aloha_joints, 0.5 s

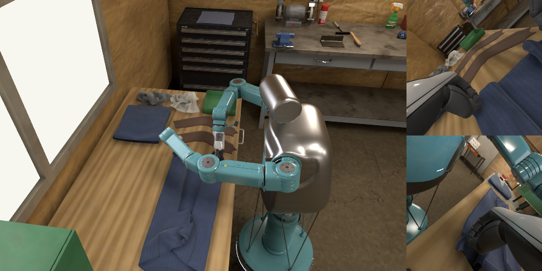R joints 90 49 -85 130 88 -56 -11, 373 -78 873, 0 0 -100, 1 100 0, 1, tips 16 41 123, 22 57 125, 4 57 125. L joints 95 -1 -82 46 106 -65 -50, 593 -82 870, 0 0 -100, 1 100 0, 0, tips 16 -42 123, 20 -58 125, 5 -56 124. Torso joints 210. Base. Camera 309 1083 1979, 10 -76 -64, -99 -13 1
[1.652, -0.024, -1.430, 0.799, 1.848, -1.128, -0.874, 0.00, 0.016, -0.042, 0.123, 0.020, -0.058, 0.125, 0.005, -0.056, 0.124, 1.576, 0.863, -1.481, 2.267, 1.542, -0.971, -0.201, 0.01, 0.016, 0.041, 0.123, 0.022, 0.057, 0.125, 0.004, 0.057, 0.125, 0.210, 0.000, 0.000, 0.000]

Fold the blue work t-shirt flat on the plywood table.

[1.714, 0.063, -1.389, 0.901, 1.857, -1.200, -0.823, 0.00, 0.020, -0.075, 0.104, 0.020, -0.034, 0.113, 0.005, -0.046, 0.119, 1.666, 0.763, -1.415, 2.249, 1.608, -1.041, -0.095, 0.00, 0.020, 0.075, 0.104, 0.020, 0.033, 0.114, 0.005, 0.046, 0.119, 0.210, 0.000, 0.000, 0.000]
